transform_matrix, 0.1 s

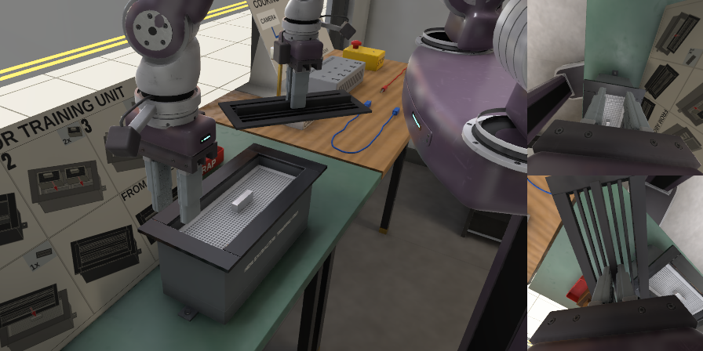R 328 -189 211, -1 -1 -100, -49 87 0, 12. L 444 200 215, 1 -1 -100, 93 -37 1, 34. Base. Camera 280 647 549, 11 -84 -52, -99 -15 4
right matrix: -0.873 -0.488 -0.006 0.328 -0.488 0.873 -0.009 -0.189 0.010 -0.005 -1.000 0.211; gripper: 0.012
left matrix: 0.368 0.930 0.006 0.444 0.930 -0.367 -0.010 0.200 -0.007 0.009 -1.000 0.215; gripper: 0.034
base: 0.000 0.000 0.000

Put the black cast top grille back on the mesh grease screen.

right matrix: -0.780 -0.626 -0.009 0.343 -0.626 0.780 -0.002 -0.132 0.009 0.004 -1.000 0.213; gripper: 0.000
left matrix: 0.368 0.930 0.007 0.463 0.930 -0.368 0.000 0.252 0.002 0.007 -1.000 0.220
